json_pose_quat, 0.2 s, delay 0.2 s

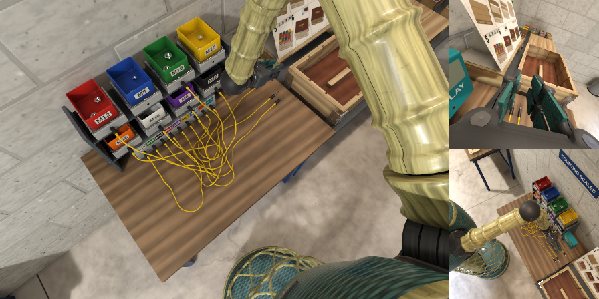R 646 -561 222, -5 -90 -44, -100 6 0, 23. Camera 306 33 984, 29 -28 -92, -72 -70 -2
{"arm": {"position": [0.646, -0.561, 0.222], "rotation": [0.385, 0.582, -0.617, 0.363], "gripper": 0.023}}

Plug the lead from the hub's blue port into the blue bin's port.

{"arm": {"position": [0.644, -0.568, 0.149], "rotation": [0.384, 0.582, -0.620, 0.359]}}
